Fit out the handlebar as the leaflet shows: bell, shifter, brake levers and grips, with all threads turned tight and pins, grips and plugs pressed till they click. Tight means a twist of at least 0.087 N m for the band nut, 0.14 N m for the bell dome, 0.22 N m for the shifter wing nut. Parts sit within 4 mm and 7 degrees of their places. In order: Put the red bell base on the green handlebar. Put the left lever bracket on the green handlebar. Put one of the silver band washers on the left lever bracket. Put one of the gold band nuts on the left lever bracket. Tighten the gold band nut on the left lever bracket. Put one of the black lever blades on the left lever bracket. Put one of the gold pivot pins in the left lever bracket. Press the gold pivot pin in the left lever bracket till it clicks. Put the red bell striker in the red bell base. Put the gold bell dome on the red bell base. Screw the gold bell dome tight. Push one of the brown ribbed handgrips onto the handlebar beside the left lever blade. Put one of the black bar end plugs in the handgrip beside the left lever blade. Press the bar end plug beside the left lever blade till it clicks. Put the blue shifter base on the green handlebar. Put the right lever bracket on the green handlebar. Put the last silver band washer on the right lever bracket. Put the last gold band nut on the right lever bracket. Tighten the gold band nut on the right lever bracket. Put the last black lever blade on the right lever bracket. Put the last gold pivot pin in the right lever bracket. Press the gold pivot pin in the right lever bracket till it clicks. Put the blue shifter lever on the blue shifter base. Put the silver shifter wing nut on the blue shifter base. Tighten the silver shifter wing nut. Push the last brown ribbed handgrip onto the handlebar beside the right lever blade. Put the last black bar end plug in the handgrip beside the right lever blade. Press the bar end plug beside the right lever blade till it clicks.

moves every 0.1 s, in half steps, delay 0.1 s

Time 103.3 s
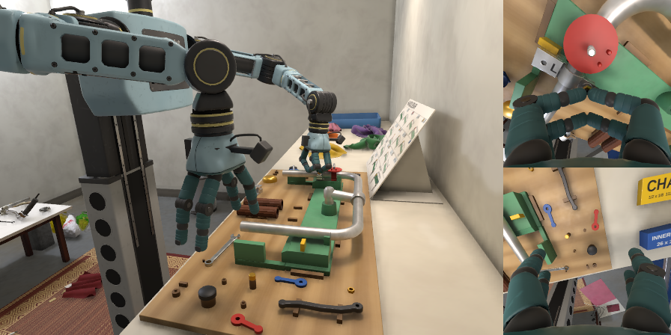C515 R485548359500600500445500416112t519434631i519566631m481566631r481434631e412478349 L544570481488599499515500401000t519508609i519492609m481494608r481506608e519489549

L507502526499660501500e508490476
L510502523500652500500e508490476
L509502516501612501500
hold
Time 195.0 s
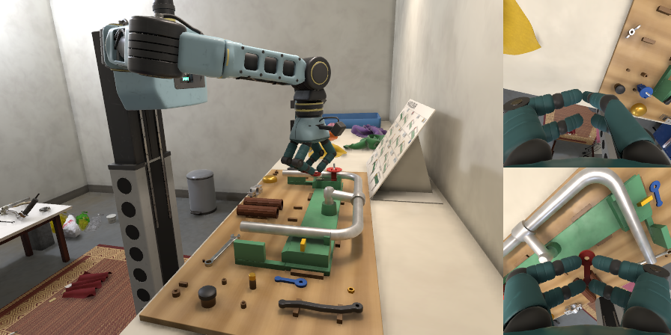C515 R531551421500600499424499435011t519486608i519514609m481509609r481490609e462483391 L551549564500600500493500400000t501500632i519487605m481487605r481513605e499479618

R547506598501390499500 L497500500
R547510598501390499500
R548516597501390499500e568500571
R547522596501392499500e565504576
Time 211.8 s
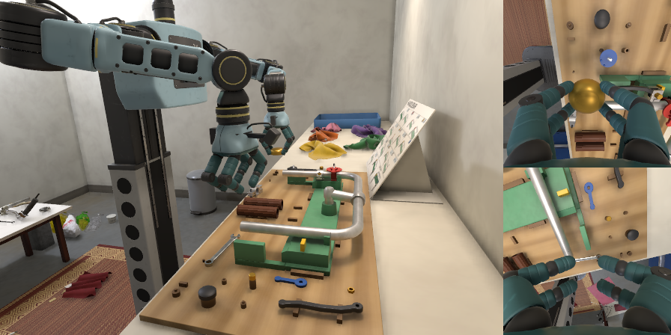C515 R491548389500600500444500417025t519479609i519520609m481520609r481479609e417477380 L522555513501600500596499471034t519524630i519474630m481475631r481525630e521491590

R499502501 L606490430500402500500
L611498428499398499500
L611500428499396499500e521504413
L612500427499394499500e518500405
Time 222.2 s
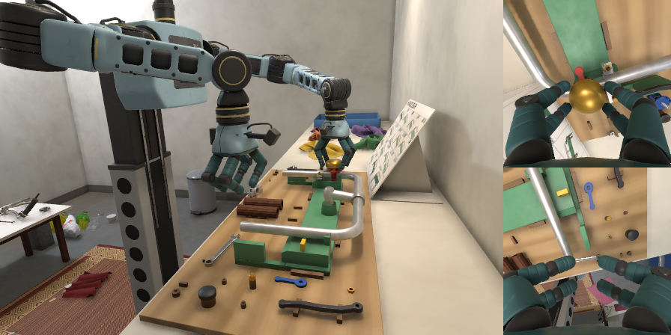C515 R491548389500600500444500417025t519479609i519520609m481520609r481479609e416477380 L562562484500600501419500558047t519532631i519469631m481469631r481531631e528489550

L499502501500362500500
L499502501500352500500
L497500503500350500500
L498500504500348500500
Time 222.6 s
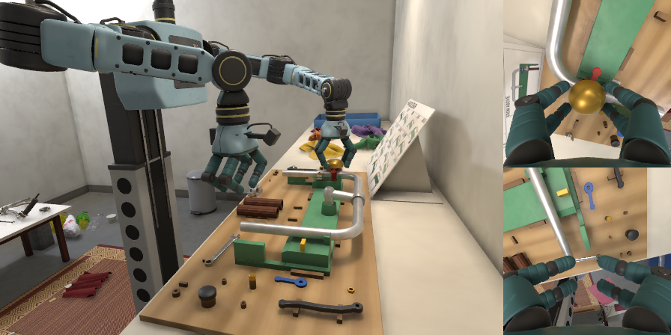C515 R491549389500600500444500417025t519479609i519520609m481520609r481479609e416477380 L562562484499600500401500488048t519532631i519468631m481469631r481531631e527490550

L500500503501348499500
L500502503501346499500
L499502501501346499500
L499502501500346500500
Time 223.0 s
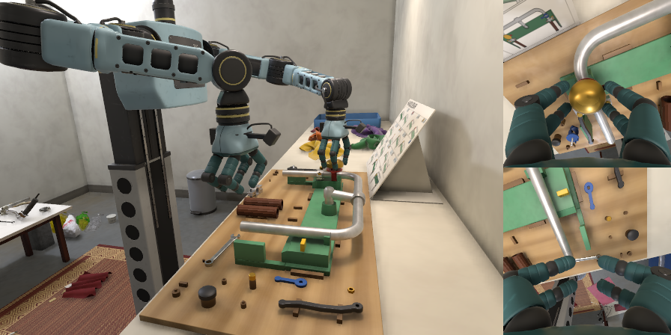C515 R491548389500600500444500417025t519479609i519520609m481520609r481479609e416477380 L562562484500600501442500418048t519532631i519468631m481469631r481531631e527491551

L499500501500346500500
L499500501500346500500
L498502504500348500500
L498502504500348500500
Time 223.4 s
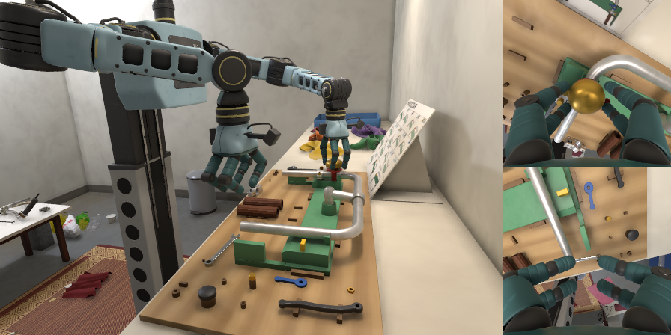C515 R491548389500600500444500417025t519479609i519520609m481520609r481479609e416477380 L562562484499600500522500403048t519532631i519468631m481469631r481531631e527492551

L500500503500348500500
L499500501500346500500
L499502501500346500500
L499502501500346500500
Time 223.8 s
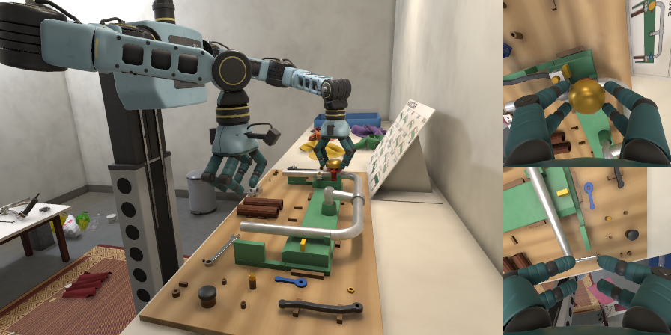C515 R491548389500600500444500417025t519479609i519520609m481520609r481479609e416477380 L562562484500600499587500451048t519532631i519468631m481469631r481531631e527493551

L499502501501348501500
L499500501501348501500
L499500501501348501500
L497500503500346500500
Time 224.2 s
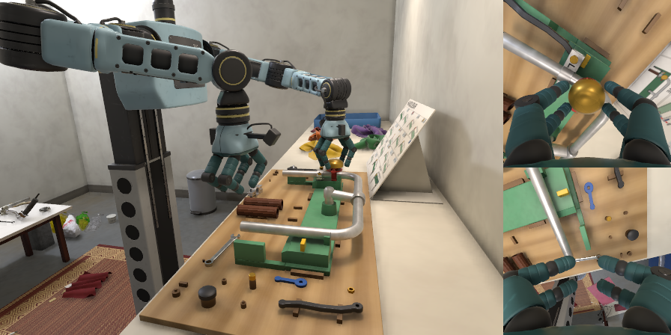C515 R491549389500600500444500417025t519479609i519520609m481520609r481479609e416477380 L562562484500600500595500532048t519532631i519468631m481469631r481531631e527494551

L497502503500346500500
L498502504500350500500
L500502503500370500500
L499502501500396500500
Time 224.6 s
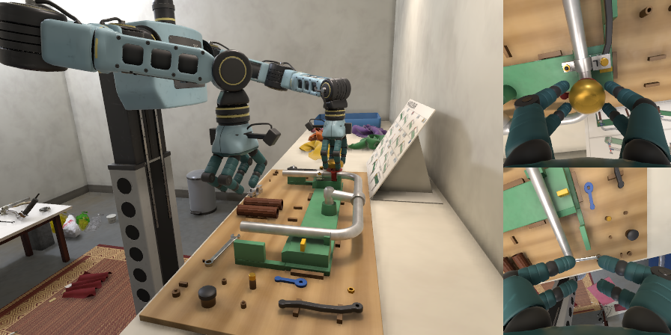C515 R491548389500600500444500417025t519479609i519520609m481520609r481479609e416477380 L561562484500600500540500592048t519532631i519468631m481469631r481531631e526496552

L499502501500434500500
hold
L499500501500486500500
hold
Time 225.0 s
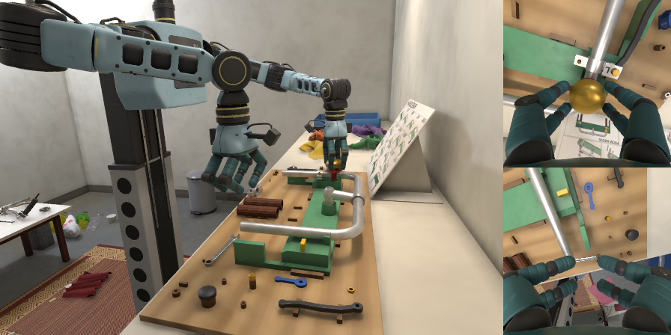C515 R491549389500600500444500417025t519479609i519520609m481520609r481479609e416477380 L562562484500600500505500600048t519532631i519468631m481469631r481531631e526497551

hold
hold
L500502503t500494500i500506500m500505501r500495501
L500502503500504500500t500498500i500502500m500502500r500499500
L500502503500524500500t500495499i500508499m500508499r500492499
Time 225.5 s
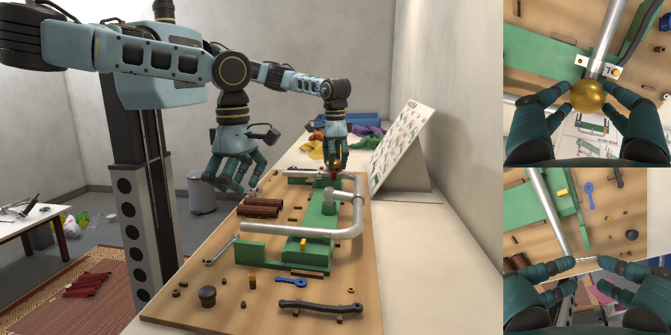C515 R491549389500600500444500417025t519479609i519520609m481520609r481479609e416477380 L562562484500600500503500600043t519529631i519470631m481470631r481529631e526497551

L500502503500550500500t500492498i500513497m500513497r500487497
L500502503500586500500t500490497i500516496m500516496r500484496
L500500503500618500500
L500500503500638500500
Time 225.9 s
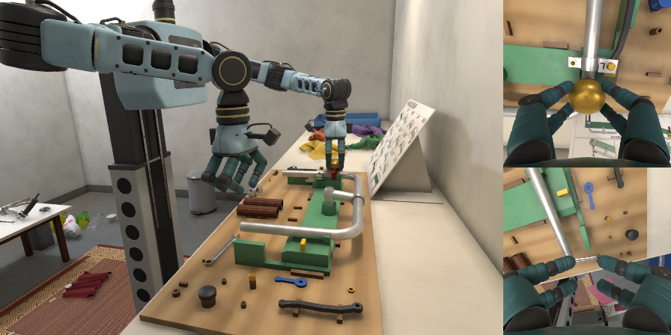C515 R491549389500600500444500417025t519479609i519520609m481520609r481479609e416477380 L562562484500600500533500594036t519526630i519474631m481473631r481526630e526496551

L500500503500648500500
L499500501500652500500
L499500501499652499500
L497502503499652499500
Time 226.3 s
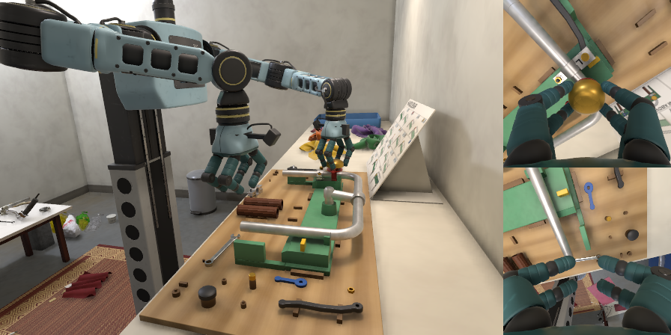C515 R491549389500600500444500417025t519479609i519520609m481520609r481479609e416477380 L562562484500600500591500542036t519526630i519474631m481473631r481525630e526495551

L498502504500652500500
L500500503500654500500
L500500503500654500500
L500500503500654500500
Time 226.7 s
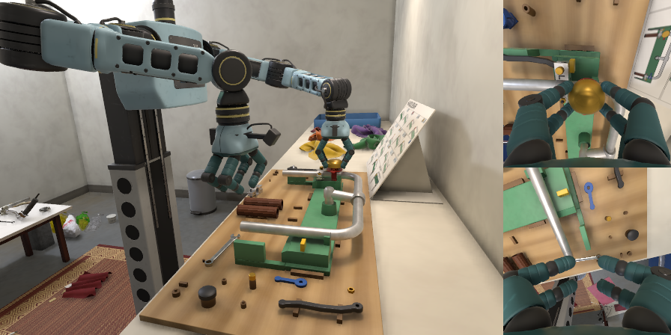C515 R491549389500600500444500417025t519479609i519520609m481520609r481479609e416477380 L562562484500600500592500461036t519526630i519474631m481473631r481525630e527494551

L500502503499654499500
L500502503499654499500
L500502503499652499500
L500500503500652500500
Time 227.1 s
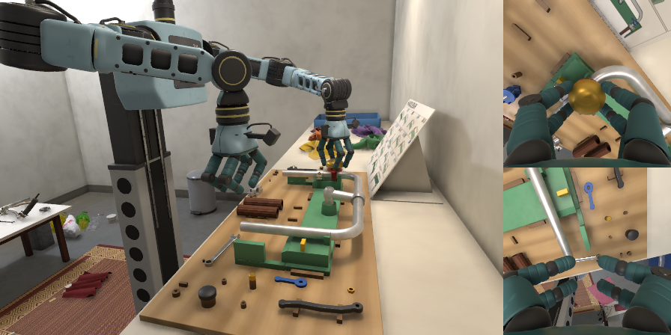C515 R491548389500600500444500417025t519479609i519520609m481520609r481479609e416477380 L562562484500600500532500405036t519526630i519474631m481473631r481525630e527492551

L499500501500654500500
L499502501500654500500
L499502501500654500500
L500502503497652500500
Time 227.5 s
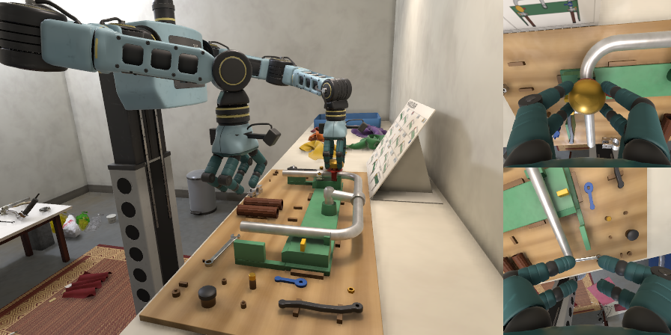C515 R491549389500600500444500417025t519479609i519520609m481520609r481479609e417477380 L562562484500600501451500413036t519526630i519474631m481473631r481525630e527491550

L500502503497652500500
L500502503499654499500
L499502501500654500500
L499502501500654500500
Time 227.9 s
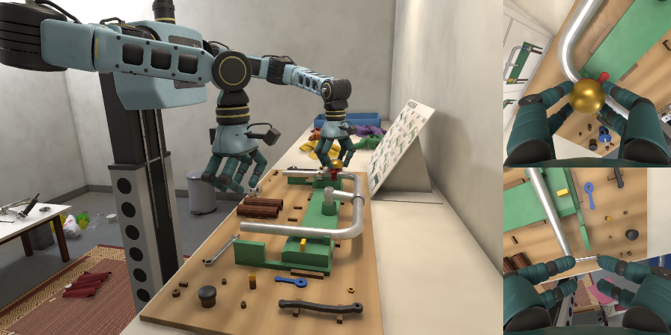C515 R491548389500600500444500417025t519479609i519520609m481520609r481479609e417477380 L562562484500600500402500478036t519526630i519474631m481474631r481525630e527491551

L499502501500650500500
L499502501500630500500
L499502501500604500500
L499500501500566500500
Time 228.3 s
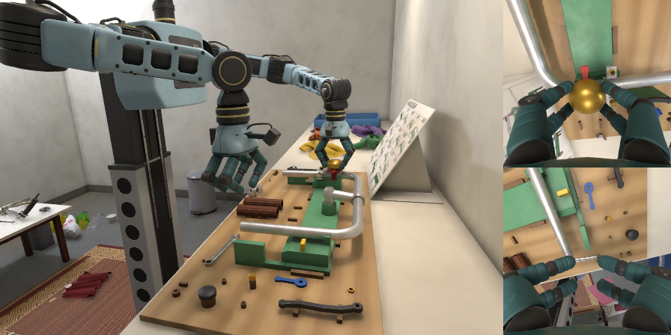C515 R491549389500600500444500417025t519479609i519520609m481520609r481479609e417477380 L562563484500600500415500553036t519526630i519474631m481473631r481525630e528490550

hold
hold
hold
hold
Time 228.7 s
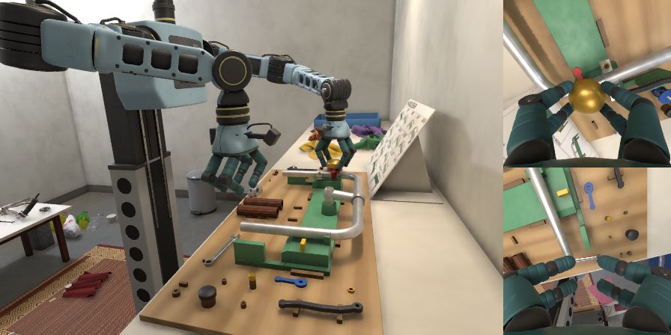C515 R491549389500600500444500417025t519479609i519520609m481520609r481479609e417477380 L562562484500600501428500570036t519526630i519474631m481473631r481525630e528490550

hold
Lt500494499i500510497m500511497r500490497
Lt500498499i500503499m500504499r500497499
Lt500501500i500499500m500499500r500501500
Lt500503500i500497500m500497500r500503500
Lt500503500i500497500m500496500r500503500
hold
Li500498500r500502500
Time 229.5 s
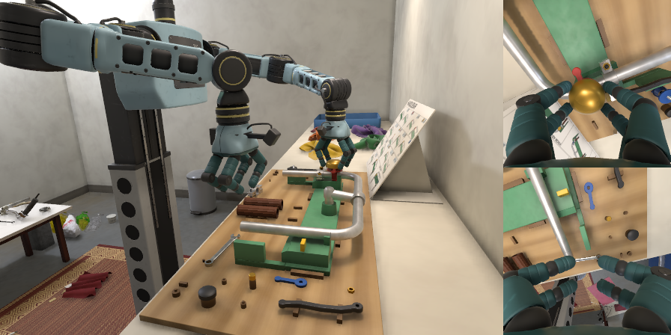C515 R491549389500600500444500417025t519479609i519520609m481520609r481479609e416477380 L562562484500600501428500570043t519530630i519471631m481470631r481529630e528490550

Lt500501500i500498500r500502500
L500502503500498500500t500501501r500502501
L500502503500478500500t500501501
L499502501500450500500t500501501
L499502501500414500500r500501500
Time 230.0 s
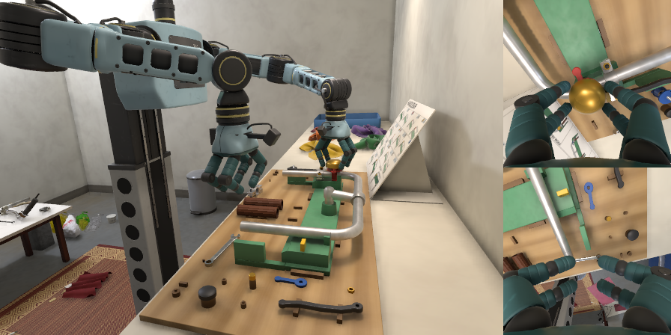C515 R491549389500600500444500417025t519479609i519520609m481520609r481479609e416477380 L562562484500600501426500568046t519531631i519469630m481469630r481531631e528490550

L497502503500382500500m500499501
L497502503500362500500
L497500503500352500500
L499500501500348500500
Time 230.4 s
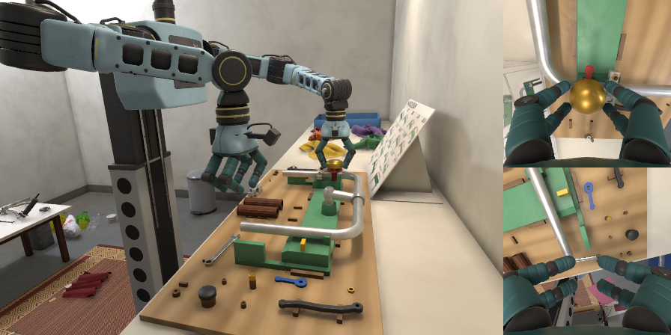C515 R491549389500600500444500417025t519479609i519520609m481520609r481479609e416477380 L562563484500600501402500519047t519532631i519469630m481468631r481532631e527490550

L500500503500348500500
L500500503500348500500
L500502503501348499500
L499502501501346499500
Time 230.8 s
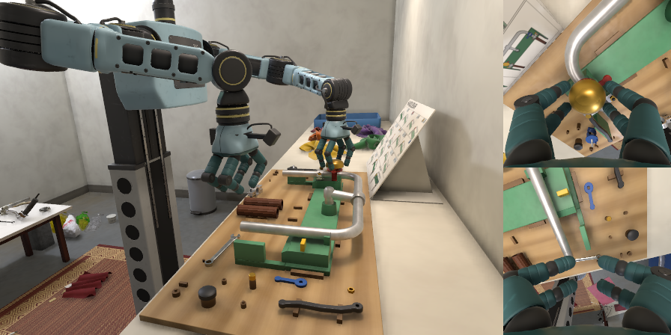C515 R491549389500600500444500417025t519479609i519520609m481520609r481479609e416477380 L562562484499600500420500440047t519532631i519469630m481468631r481532631e527491550

L499502501501346499500
L499500501500346500500
L497500503500348500500
L497502503500348500500
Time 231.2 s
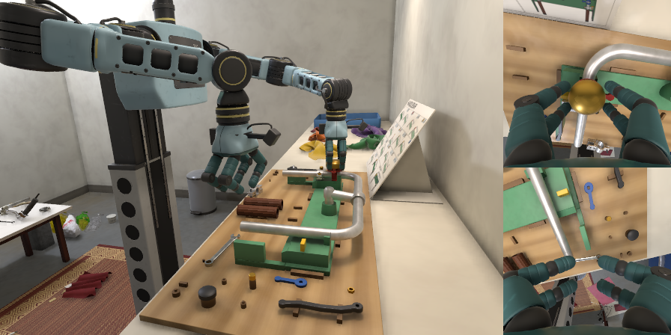C515 R491549389500600500444500417025t519479609i519520609m481520609r481479609e416477380 L562562484499600500491500400047t519532631i519469630m481468631r481532631e527492550

L499502501501346499500
L500502503500346500500
L500500503500346500500
L498502504500348500500
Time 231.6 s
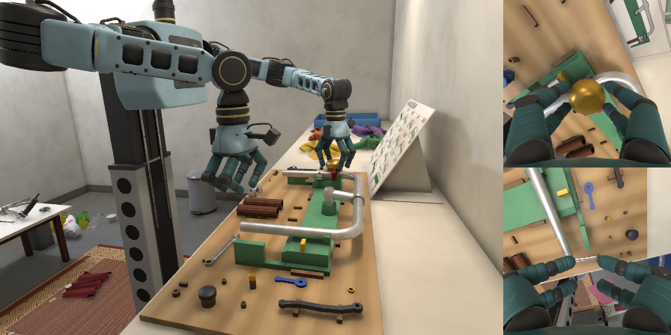C515 R491549389500600500444500417025t519479609i519520609m481520609r481479609e416477380 L562562484500600500568500427047t519532631i519469630m481468631r481532631e527493551

L499502501500348500500
L499502501500346500500
L499500501500346500500
L499500501500346500500
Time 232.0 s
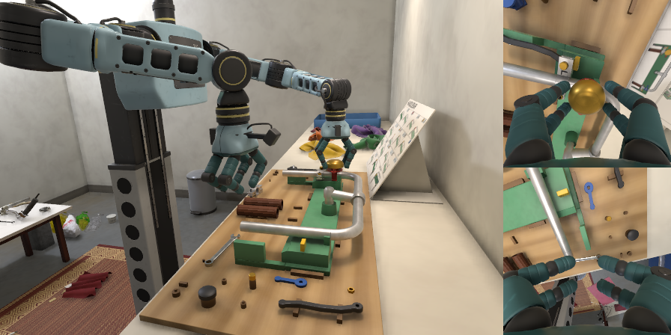C515 R491548389500600500444500417025t519479609i519520609m481520609r481479609e416477380 L562563484500600500600500502047t519532631i519469630m481468631r481532631e527494551

L499500501501348501500
L497502503501348501500
L500502503500350500500
L500502503500370500500
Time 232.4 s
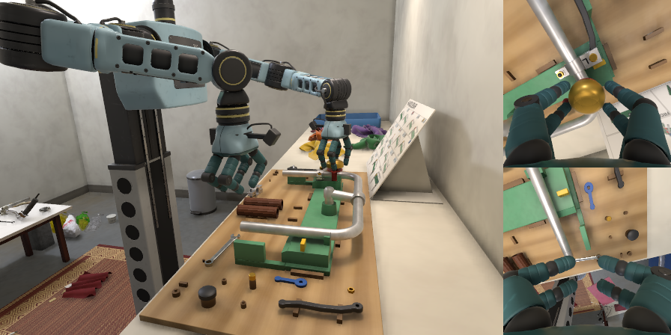C515 R491548389500600500444500417025t519479609i519520609m481520609r481479609e416477380 L562562484500600500566500576047t519532631i519469630m481468631r481532631e526496551

L500500503500396500500
L499500501500434500500
hold
hold
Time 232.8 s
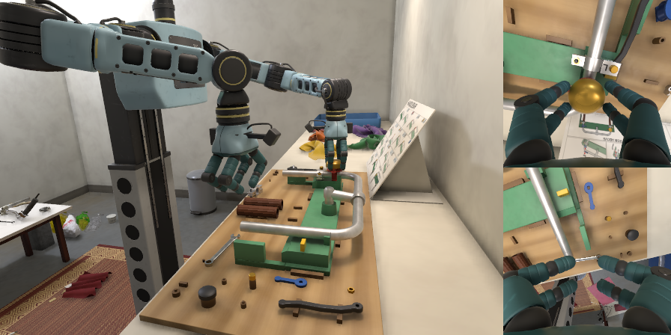C515 R491549389500600500444500417025t519479609i519520609m481520609r481479609e416477380 L562562484500600500509500600047t519532631i519469630m481468631r481532631e526497551

L497502503
hold
hold
Lt500494500i500505501m500506500r500494500
Lt500498500i500501501m500503500r500498500
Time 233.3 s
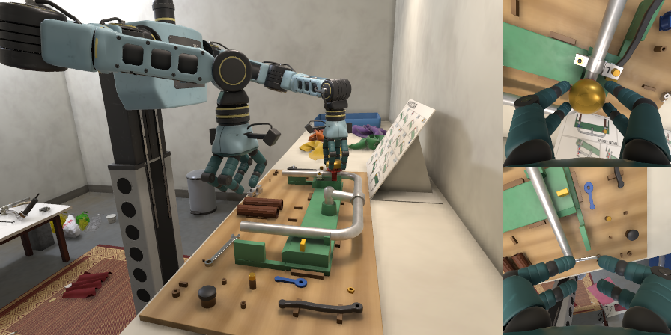C515 R491549389500600500444500417025t519479609i519520609m481520609r481479609e416477380 L562563484500600500503500600047t519532631i519469630m481468631r481532631e526497551

Lt500495499i500508499m500509498r500492499
Lt500495500i500505500m500506500r500495500
Li500501500m500501500r500499500
Lt500497499i500505499m500505499r500495499
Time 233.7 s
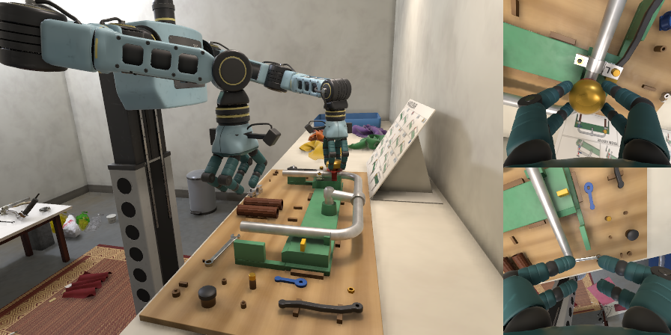C515 R491549389500600500444500417025t519479609i519520609m481520609r481479609e416477380 L562563484500600500504500600039t519527631i519472631m481473631r481528631e526497551

Lt500494498i500513497m500513497r500488497
hold
L499500501500502500500t499494498m500512497
L499500501500522500500
L499500501500548500500
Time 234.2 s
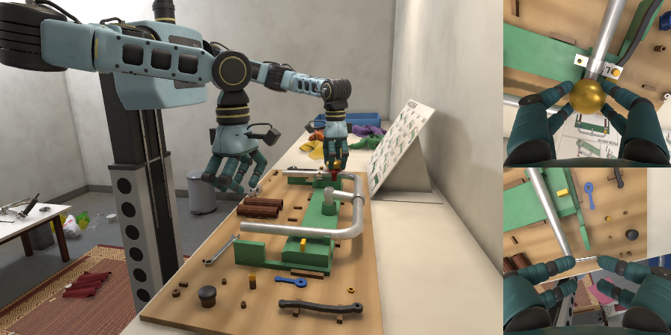C515 R491549389500600500444500417025t519479609i519520609m481520609r481479609e416477380 L562563484500600500504500600037t519526631i519473631m481474631r481527631e526497551

L499500501499586499500
L500500503499618499500
L500500503500638500500t500492498i500513496m500513496r500487496
L500500503500648500500t500491498i500515496m500515496r500485496
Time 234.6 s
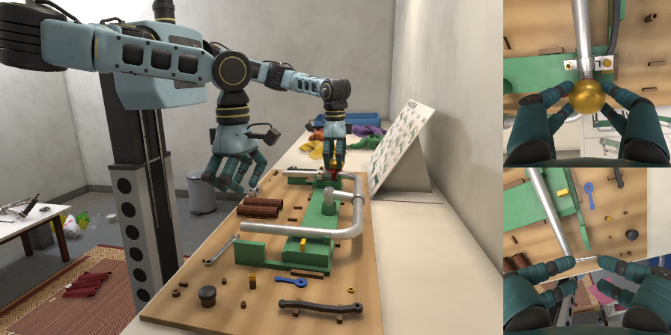C515 R491549389500600500444500417025t519479609i519520609m481520609r481479609e416477380 L562563484500600500549500587037t519526630i519473631m481474631r481527631e526496551

L500500503500652500500t500490498i500516496m500516495r500484496
L500500503500652500500
L500500503500652500500
L499500501500652500500i500516495
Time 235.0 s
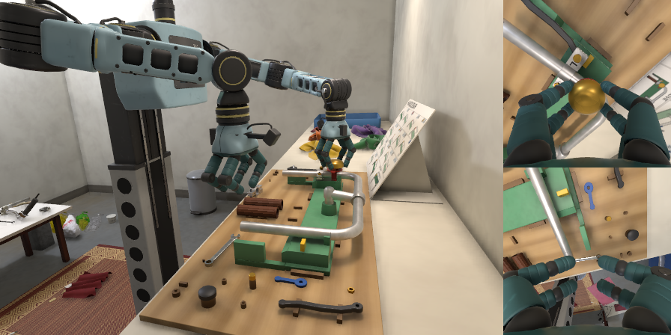C515 R491549389500600500444500417025t519479609i519520609m481520609r481479609e416477380 L562563484500600500597500523036t519526630i519474631m481474631r481526631e526495551

L499500501499654499500
L499500501499654499500
L499500501499654499500
L499500501500652500500
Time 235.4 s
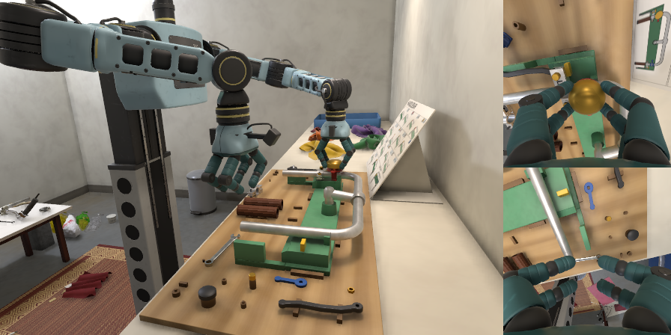C515 R491549389500600500444500417025t519479609i519520609m481520609r481479609e416477380 L562563484500600500582500443036t519526630i519474631m481474631r481526631e527493551

L499500501500652500500
L500500503500654500500
L500500503497654500500
L500500503497654500500
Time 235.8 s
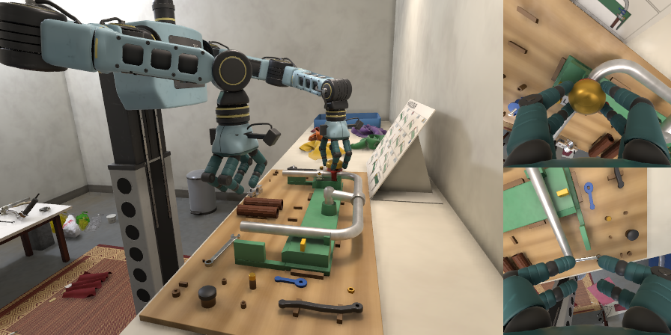C515 R491549389500600500444500417025t519479609i519520609m481520609r481479609e416477380 L562563484499600501513501401036t519526630i519474631m481474631r481526631e527492550

L499500501499652499500
L499500501499652499500
L499500501500652500500
L499500501500654500500
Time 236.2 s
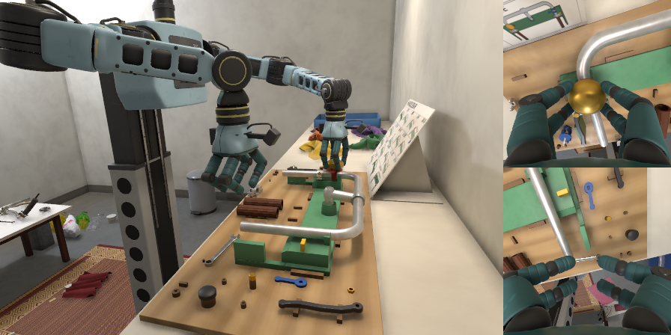C515 R491549389500600500444500417025t519479609i519520609m481520609r481479609e416477380 L562563484500600500435500424036t519526630i519474631m481474631r481526631e527491551

L499500501500654500500
L499500501499654499500
L499500501499654501500
L500500503499648501500
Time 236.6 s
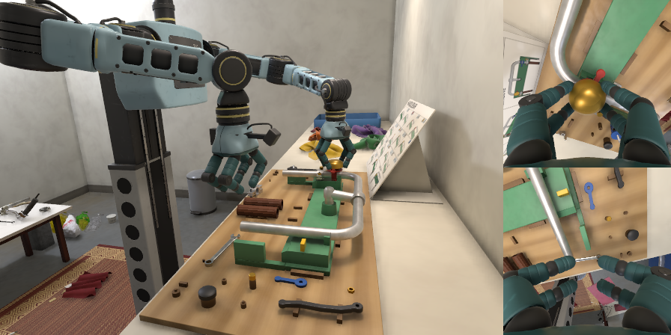C515 R491549389500600500444500417025t519479609i519520609m481520609r481479609e416477380 L562563484500600500400500498036t519526630i519474631m481474631r481526631e527490550

L499500501500630500500
L499500501500604500500
L499500501500566500500
hold
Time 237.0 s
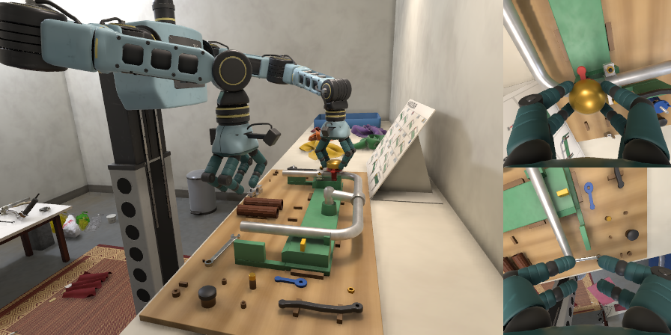C515 R491549389500600500444500417025t519479609i519520609m481520609r481479609e416477380 L562563484500600501421500562036t519526630i519474631m481474631r481526631e528490550

L499500501500514500500
hold
hold
hold
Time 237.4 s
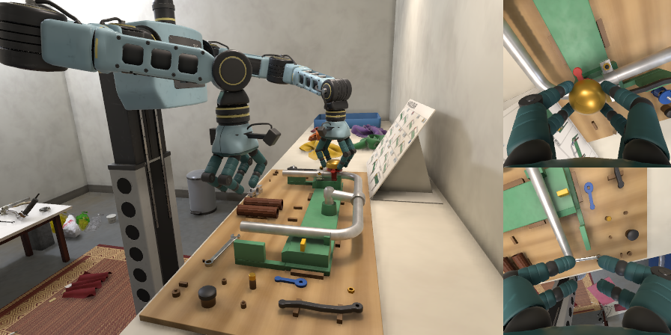C515 R491549389500600500444500417025t519479609i519520609m481520609r481479609e416477380 L562563484500600501428499569036t519526630i519474631m481474631r481526631e528490550

Lt500493499i500512497m500512497r500488497
Lt500498499i500504499m500504499r500496499
Lt500501500i500499500m500499500r500501500
Lt500503500i500497500m500497500r500503500
Lt500504500i500496500m500496500r500504500
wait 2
